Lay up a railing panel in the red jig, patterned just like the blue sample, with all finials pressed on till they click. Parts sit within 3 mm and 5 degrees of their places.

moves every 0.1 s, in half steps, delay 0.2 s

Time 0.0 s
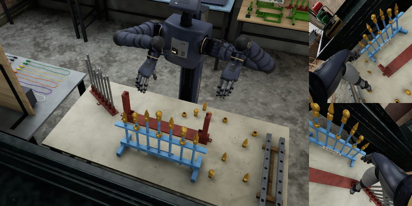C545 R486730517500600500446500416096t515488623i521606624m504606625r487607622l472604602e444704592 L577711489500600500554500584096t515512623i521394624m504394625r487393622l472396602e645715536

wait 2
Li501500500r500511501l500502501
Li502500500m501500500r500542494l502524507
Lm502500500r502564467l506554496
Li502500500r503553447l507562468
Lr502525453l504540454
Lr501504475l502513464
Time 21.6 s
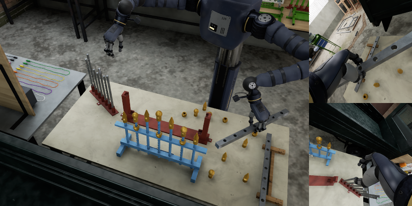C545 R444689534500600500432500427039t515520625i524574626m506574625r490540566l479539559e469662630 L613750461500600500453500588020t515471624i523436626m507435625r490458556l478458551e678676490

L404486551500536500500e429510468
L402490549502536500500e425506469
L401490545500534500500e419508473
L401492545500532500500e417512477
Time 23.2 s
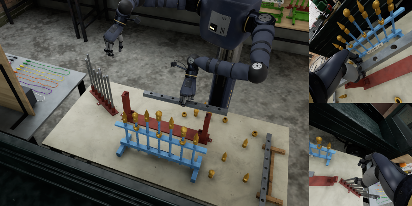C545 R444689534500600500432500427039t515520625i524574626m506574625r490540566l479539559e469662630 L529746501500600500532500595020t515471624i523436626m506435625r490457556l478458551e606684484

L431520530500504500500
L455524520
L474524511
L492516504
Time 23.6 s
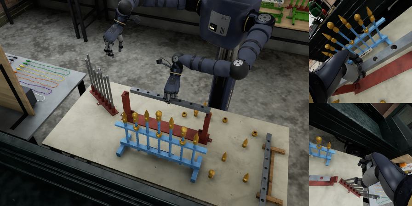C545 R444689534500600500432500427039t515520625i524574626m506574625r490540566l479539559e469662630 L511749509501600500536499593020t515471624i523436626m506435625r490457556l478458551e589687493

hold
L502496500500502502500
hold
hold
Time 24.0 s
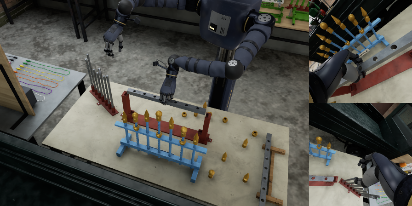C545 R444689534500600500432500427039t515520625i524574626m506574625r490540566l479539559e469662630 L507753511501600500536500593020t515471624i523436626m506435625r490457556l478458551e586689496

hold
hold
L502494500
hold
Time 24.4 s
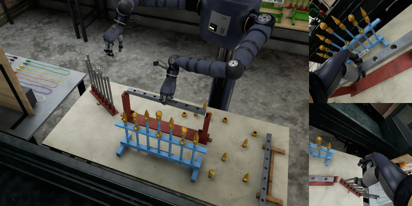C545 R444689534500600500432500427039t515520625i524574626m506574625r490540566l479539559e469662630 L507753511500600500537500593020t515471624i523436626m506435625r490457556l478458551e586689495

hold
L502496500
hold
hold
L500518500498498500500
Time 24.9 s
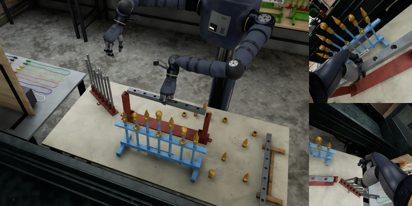C545 R444689534500600500432500427039t515520625i524574626m506574625r490540566l479539559e469662630 L507753510500600500537500593020t515471624i523436626m506435625r490457556l478458551e586689495

L498542498496496498500
L498568500e487532520
L498580502e491536520
L500588502e495544522
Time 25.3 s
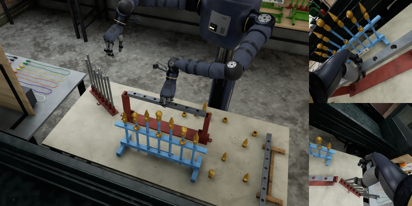C545 R444689534500600500432500427039t515520625i524574626m506574625r490540566l479539559e469662630 L507759510501600499535501594020t515471624i523436626m506435625r490457556l478458551e586692497

L502588500e493546526
L502586500e495544528
L502580502e495542528
L500566502e495536526
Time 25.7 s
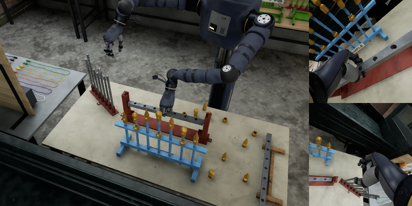C545 R444689534500600500432500427039t515520625i524574626m506574625r490540566l479539559e469662630 L507779510501600499535501594020t515471624i523436626m506435625r490457556l478458551e584701502

L500548500e497526520
L500524500e500512510
Le500504502
hold
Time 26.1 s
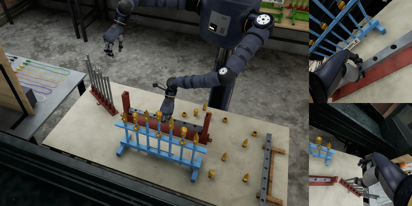C545 R444689534500600500432500427039t515520625i524574626m506574625r490540566l479539559e469662630 L507792510501600499535501594020t515471624i523436626m506435625r490457556l478458551e583708507

hold
L500508502500500502500
L500520502502500502500
L502524502
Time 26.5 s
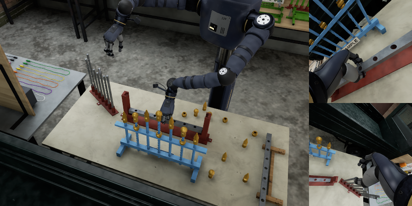C545 R444689534500600500432500427039t515520625i524574626m506574625r490540566l479539559e469662630 L507793510501600499535501594020t515471624i523436626m506435625r490457556l478458551e583709508

L502518502
L502510502
hold
hold
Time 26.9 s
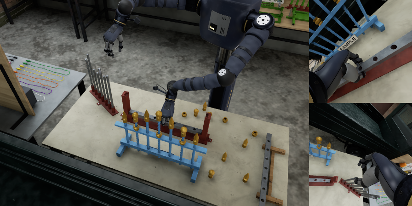C545 R444689534500600500432500427039t515520625i524574626m506574625r490540566l479539559e469662630 L507798510500600500535500594020t515471624i523436626m506435625r490457556l478458551e583712510

hold
L500498502t501486496i499509498m500507497
Lt500501500i500501500m500501500
Lt500502500i500499500m500499500
Lt500503500i500497500m500497500
Lt500503500i500496500m500496500
Lt500506500i500493500m500493500r500501502l500501501
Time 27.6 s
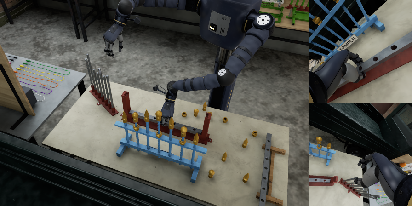C545 R444689534500600500432500427039t515520625i524574626m506574625r490540566l479539559e469662630 L507798510500600500535500594024t515473625i524434626m506434626r490457556l478458551e583712510

Lt500505500i500495499m500495500r500500504l500501504
Lt500503500i500498499m500498500r500501504l500501503
Ll501501505
Lr500503504l501501504
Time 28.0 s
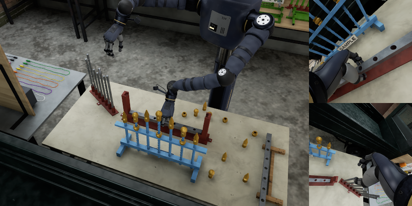C545 R444689534500600500432500427039t515520625i524574626m506574625r490540566l479539559e469662630 L507798511500600500535500594036t515478624i524428626m506427626r490457559l478459553e583712510

Lr500502504
Lr500501504l500501502
Lr500500502l500500502
Lr500500502
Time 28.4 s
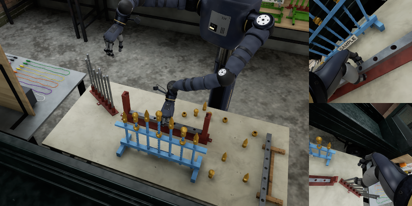C545 R444689534500600500432500427039t515520625i524574626m506574625r490540566l479539559e469662630 L507798511500600500535500594035t515479624i524428625m506428626r490460564l479461558e583712510

hold
L500486500
L500462500e501476482
L506450492500498500500t500502500i500498500m500498500e505470472
L513454482500494500500e513474470
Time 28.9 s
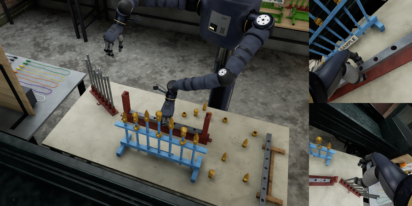C545 R444689534500600500432500427039t515520625i524574626m506574625r490540566l479539559e469662630 L507796511500600500535500594035t515479624i524428625m506428626r490460566l478461560e583712510

L529462461500488500500i500498500e525478463
L546464438500482500500e540476455
L557466422500476500500e550478452
L563470416500474500500e552478454
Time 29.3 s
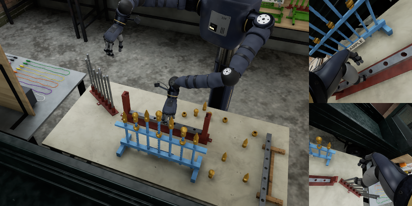C545 R444689534500600500432500427039t515520625i524574626m506574625r490540566l479539559e469662630 L511787505500600499529501596039t515480624i524426625m506426626r490460566l478461560e586706503

L567474418500472500500e555480458
L569478420502472498500e559480462
L575482423502470498500e557486468
L580484427500470500500e561486470
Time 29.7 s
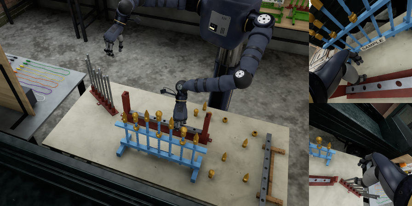C545 R444689534500600500432500427039t515520625i524574626m506574625r490540566l479539559e469662630 L527780485500600500507500600039t515480624i524426625m506426626r490460566l478461560e601700491

L586488435500468500500e563488474
L590490441500466500500e563490478
L596496447500466498500e565492482
L598500453500466498500e566494486
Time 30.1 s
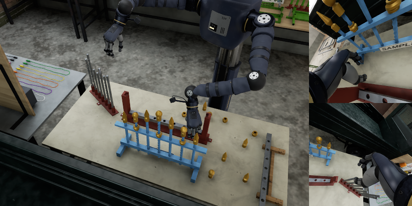C545 R444689534500600500432500427039t515520625i524574626m506574625r490540566l479539559e469662630 L545777470500600500483500599039t515480624i524426625m506426626r490460566l478461560e614698485

L601502457500464500500e570496490
L601506463500464500500e568494492
L603510464500466500500e566494496
L603512466500466500500e564492498
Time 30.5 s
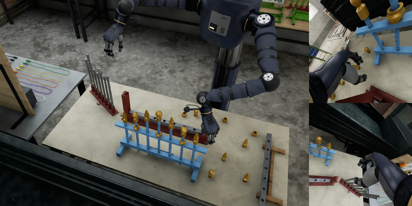C545 R444689534500600500432500427039t515520625i524574626m506574625r490540566l479539559e469662630 L563777461500600500461500592039t515480624i524426625m506426626r490460566l478461560e625697483

L603512466500466498500
L603516466500466498500
L601518465500468500500
L601520463500468500500
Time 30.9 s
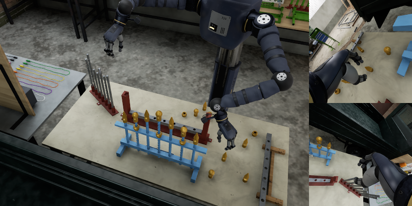C545 R444689534500600500432500427039t515520625i524574626m506574625r490540566l479539559e469662630 L585780454500600500439500580039t515480624i524426625m506426626r490460566l478461560e639695482

L601522465500470500500
L599526465500470500500e538492507
L599528463500472500500
L597530461500472500500
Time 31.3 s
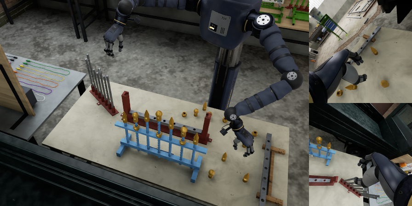C545 R444689534500600500432500427039t515520625i524574626m506574625r490540566l479539559e469662630 L607785446500600500423500563039t515480624i524426625m506426626r490460566l478461560e651695484

L597534463500474500500
L593536463500474500500
L579538469500478500500
L557534478500484500500
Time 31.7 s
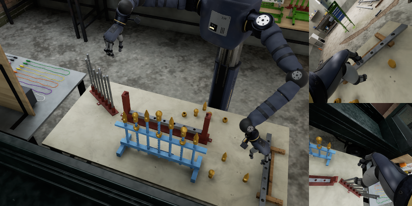C545 R444689534500600500432500427039t515520625i524574626m506574625r490540566l479539559e469662630 L628792437500600500411500546039t515480624i524426625m506426626r490460566l478461560e658695485

L534524487500492498500
L512510496
L502502500
L500500500498500500500
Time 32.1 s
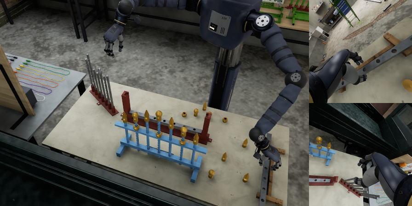C545 R444689534500600500432500427039t515520625i524574626m506574625r490540566l479539559e469662630 L638798433500600500407500537039t515480624i524426625m506426626r490460566l478461560e658698487

hold
hold
L500514502500498500500
L498526502
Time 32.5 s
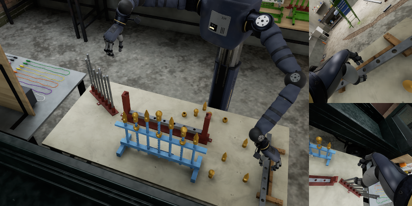C545 R444689534500600500432500427039t515520625i524574626m506574625r490540566l479539559e469662630 L638798433500600500407500537039t515480624i524426625m506426626r490460566l478461560e658699487

L498528500
L498522500
L500512502
L500504500
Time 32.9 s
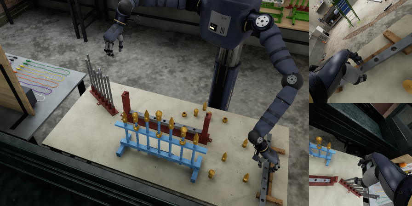C545 R444689534500600500432500427039t515520625i524574626m506574625r490540566l479539559e469662630 L638804433500600500407500536039t515480624i524426625m506426626r490460566l478461560e655702487

hold
Lt500495500i500504500m500505500
Lt500494500i500505500m500506500
Li500505500
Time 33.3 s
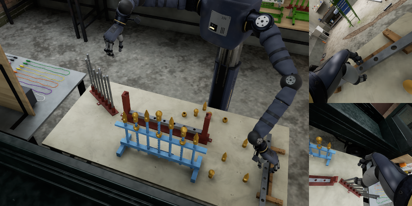C545 R444689534500600500432500427039t515520625i524574626m506574625r490540566l479539559e469662630 L638804433500600500407500536039t515480624i524426625m506426626r490460566l478461560e655703487

Lt500495500i500505500m500506500
Lt500496500i500505500m500506500
Lt500496500i500505500m500506500
Lt500498500i500505500m500501499
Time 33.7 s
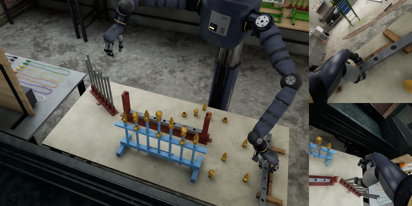C545 R444689534500600500432500427039t515520625i524574626m506574625r490540566l479539559e469662630 L638804433500600500407500536026t515474625i524432625m506433626r490460566l478461560e655703487

Lt501494498i500503499m500504498
Lt502483495i499507498m499509496r500499498l500500498
Lt503473490i498512495m499514494r500500497l501500497
Lt503472490i498513496m499515494
Li498514496m500515494r500500497l501499497
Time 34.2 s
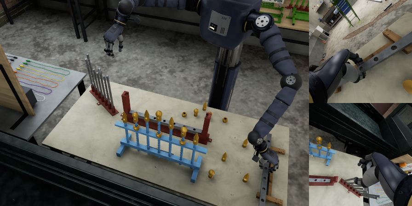C545 R444689534500600500432500427039t515520625i524574626m506574625r490540566l479539559e469662630 L638804433500600500407500536021t515471624i524435625m506435626r490459564l478461558e655703487

Lr500500497
Ll500500498
Lr500500497l500500498
L500494500e498490494
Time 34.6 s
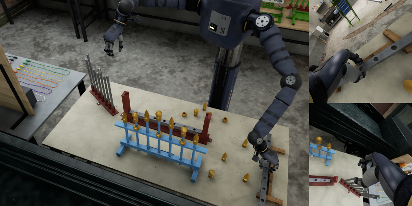C545 R444689534500600500432500427039t515520625i524574626m506574625r490540566l479539559e469662630 L638804433500600500407500536020t515471624i524436625m507436626r490460561l479460555e655703487

L498472500r500499497l500499498
L500444500
L500416504500502500500t503472489r500499498l500499498
L496396510500504500500
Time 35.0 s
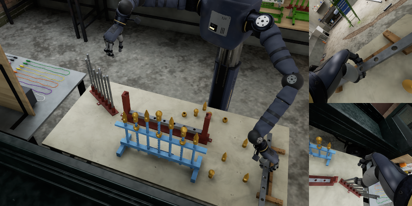C545 R444689534500600500432500427039t515520625i524574626m506574625r490540566l479539559e469662630 L638801433500600500407500536020t515471624i524436625m507436626r490459558l479459553e655701487

L491388518500510500500
L485390527502516500500i498513495r499499499l500499499
L477400541502522500500
L470412551500530500500
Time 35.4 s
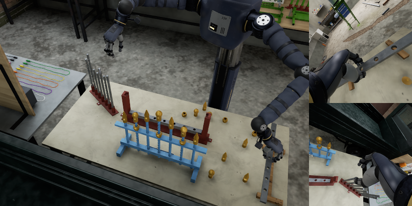C545 R444689534500600500432500427039t515520625i524574626m506574625r490540566l479539559e469662630 L637779436500600499409500541020t515471624i524435626m507436626r490459557l478459552e666689487

L466432561500536500500
L462452565500538500500
L460470565500538500500
L460480565502538500500
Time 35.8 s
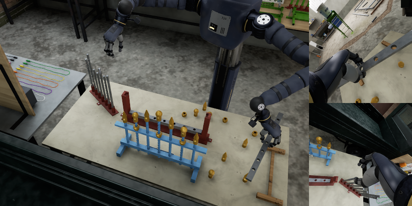C545 R444689534500600500432500427039t515520625i524574626m506574625r490540566l479539559e469662630 L631763447500600500421500561020t515471624i524435625m507435626r490458556l478458551e677681491

L456486564502538500500
L452484562500538500500e498496498
L444482560500540500500e488498492
L438478554500540500500
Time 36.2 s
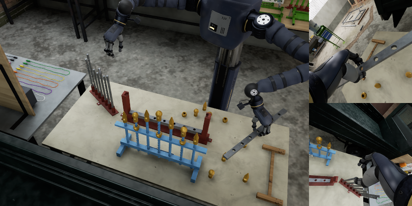C545 R444689534500600500432500427039t515520625i524574626m506574625r490540566l479539559e469662630 L622759461500600500441500581020t515471624i524435625m507435626r490458556l478458551e680679492

L430476550502538500500
L420474547502538500500
L407470539500538502500
L401466533500536502500
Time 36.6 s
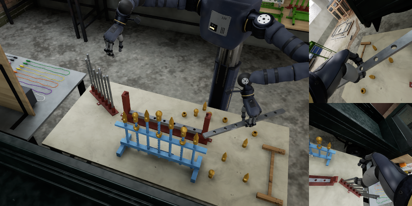C545 R444689534500600500432500427039t515520625i524574626m506574625r490540566l479539559e469662630 L608754472500600500467500594020t515471624i524435625m507435626r490458556l478458551e676680490

L397464526500532500500e425506467
L395464518500528500500
L392464508500526500500
L394466506500524500500
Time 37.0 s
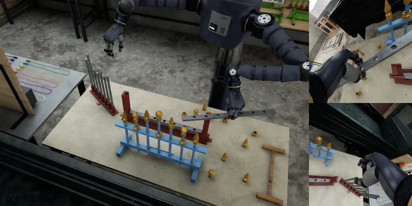C545 R444689534500600500432500427039t515520625i524574626m506574625r490540566l479539559e469662630 L586748479500600500492500600020t515471624i524435625m507435626r490458556l478458551e663683484

L394468508500524500500
L392472512500522502500e412496487
L393478520500520502500e406496493
L393484526500520500500e404500499
